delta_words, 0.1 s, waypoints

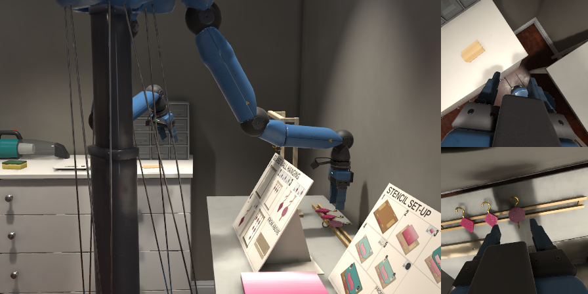R 410 460 1583, -4 100 0, 5 0 -100, 65. L -224 299 2041, 23 88 41, 77 10 -63, 61. Base. Camera 554, 0 16 99, 100 -1 0

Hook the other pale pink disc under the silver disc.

R down 20 near 7 tipaway 0 L down 1 B500500500
